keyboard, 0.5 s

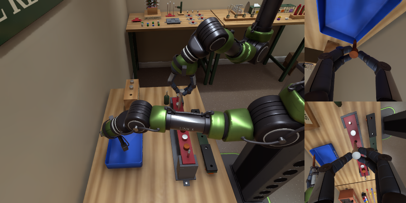R 100 434 509, 0 100 0, 99 0 -15, 11, tips 0 -14 144, 12 15 146, -12 12 145. L -174 546 411, -27 79 55, -89 1 -45, 12, tips 0 14 145, 12 -16 146, -12 -15 146. Base. Camera 684, -2 69 72, 100 3 0

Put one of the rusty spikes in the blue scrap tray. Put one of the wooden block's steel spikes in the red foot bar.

R> d3 f58 s1 x11 thumb 0 -2 1 L> d5 f47 s8 x12
